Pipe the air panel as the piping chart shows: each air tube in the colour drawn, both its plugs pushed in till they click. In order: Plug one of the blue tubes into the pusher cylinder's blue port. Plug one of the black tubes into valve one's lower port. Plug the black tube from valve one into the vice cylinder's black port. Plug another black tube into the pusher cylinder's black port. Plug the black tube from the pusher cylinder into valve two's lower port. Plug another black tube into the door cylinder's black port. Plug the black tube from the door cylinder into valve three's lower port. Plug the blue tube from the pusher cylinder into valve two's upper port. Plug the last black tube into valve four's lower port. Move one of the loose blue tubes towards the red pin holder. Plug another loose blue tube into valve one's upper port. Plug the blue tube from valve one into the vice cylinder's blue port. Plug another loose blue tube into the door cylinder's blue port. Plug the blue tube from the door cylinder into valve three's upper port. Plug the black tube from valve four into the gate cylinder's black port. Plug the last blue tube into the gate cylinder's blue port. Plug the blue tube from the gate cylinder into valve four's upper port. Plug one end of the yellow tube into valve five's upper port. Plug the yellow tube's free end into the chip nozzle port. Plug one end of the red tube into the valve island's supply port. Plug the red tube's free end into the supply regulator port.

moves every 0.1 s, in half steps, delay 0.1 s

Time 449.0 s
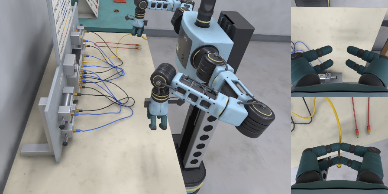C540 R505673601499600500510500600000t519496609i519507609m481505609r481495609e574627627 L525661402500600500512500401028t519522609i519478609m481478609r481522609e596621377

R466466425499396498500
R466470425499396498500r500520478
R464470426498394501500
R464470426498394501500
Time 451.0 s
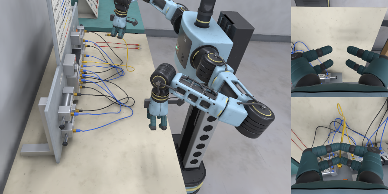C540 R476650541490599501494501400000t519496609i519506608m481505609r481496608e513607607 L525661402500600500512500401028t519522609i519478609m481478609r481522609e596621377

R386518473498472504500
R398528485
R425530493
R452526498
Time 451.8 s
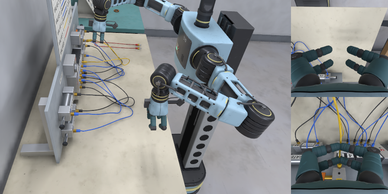C540 R453656535488599499512500401000t519496609i519506608m481505609r481496608e505610597 L525661402500600500512500401028t519522609i519478609m481478609r481522609e596621377

hold
hold
R501498504
hold
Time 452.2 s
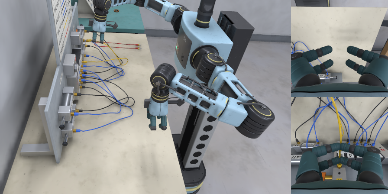C540 R453656535488599499512500401000t519496609i519506608m481505609r481496608e505610597 L525661402500600500512500401028t519522609i519478609m481478609r481522609e596621377

hold
R503498503
hold
hold
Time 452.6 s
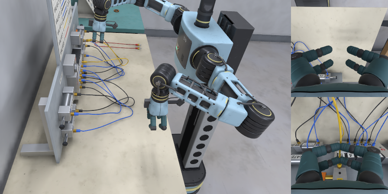C540 R452656535488599499512500401000t519496609i519506608m481505609r481496608e505610597 L525661402500600500512500401028t519522609i519478609m481478609r481522609e596621377

hold
hold
R500502500501500504500
R497502500499500511500e505494506
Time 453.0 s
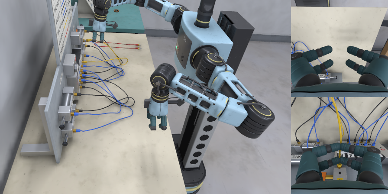C540 R452656535487599499512500401000t519496609i519506608m481505609r481496608e505610597 L525661402500600500512500401028t519522609i519478609m481478609r481522609e596621377

R493506498498500520500
R490506498496500527500
R492508499497500525500
R494504499496498521500
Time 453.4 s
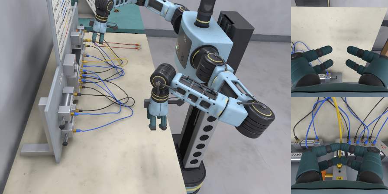C540 R451657535476597497512500401000t519496609i519506608m481505609r481496608e507610600 L525661402500600500512500401028t519522609i519478609m481478609r481522609e596621377

R497502500
hold
hold
hold
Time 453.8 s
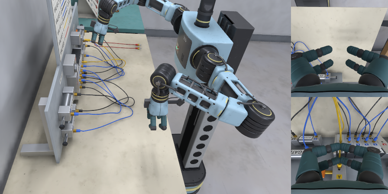C540 R450657534469595496512500401000t519496609i519506608m481505609r481496608e508610601 L525661402500600500512500401028t519522609i519478609m481478609r481522609e596621377

R497500503
R494500502
R491500502
R491500502
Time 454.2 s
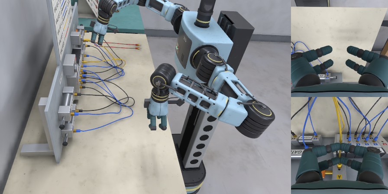C540 R449657535470595496512500401000t519496609i519506608m481505609r481496608e507610601 L525661402500600500512500401028t519522609i519478609m481478609r481522609e596621377

R490500500
R487498500501502502500
R484498500
R483498501
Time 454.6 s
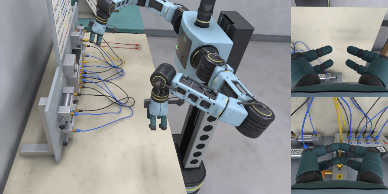C540 R447658534469595497512500401000t519496609i519506608m481505609r481496608e506610599 L525661402500600500512500401028t519522609i519478609m481478609r481522609e596621377

hold
R488502502
R494502502
hold
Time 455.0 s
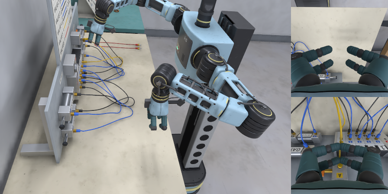C540 R445657534469595497512500401000t519496609i519506608m481505609r481496608e506610599 L525661402500600500512500401028t519522609i519478609m481478609r481522609e596620377

hold
hold
hold
hold
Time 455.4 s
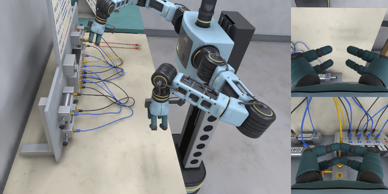C540 R446657534468595497512500401000t519496609i519506608m481505609r481496608e506610599 L526661402500600500512500401028t519522609i519478609m481478609r481522609e596620377

R500502503500500497500
R507502502499498496500
R515500503
R521498504
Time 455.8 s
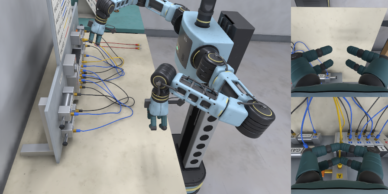C540 R446658534470595496512500401000t519496609i519506608m481505609r481496608e506611600 L525661402500600500512500401028t519522609i519478609m481478609r481522609e596621377

R522496502
R520496502
hold
R504500502
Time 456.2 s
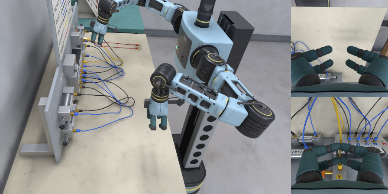C540 R450657535470595496513500401000t519496609i519506608m481505609r481496608e507610601 L525661402500600500512500401028t519522609i519478609m481478609r481522609e596621377

hold
hold
hold
R498506501
R494514502500500497500
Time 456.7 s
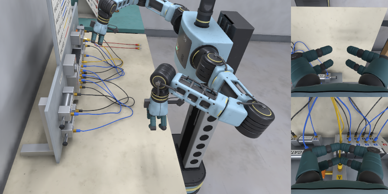C540 R449658535470595496513500401000t519496609i519506608m481505609r481496608e507611601 L525661402500600500512500401028t519522609i519478609m481478609r481522609e596621377

R491514502
R491508502
R490502500
R490498500
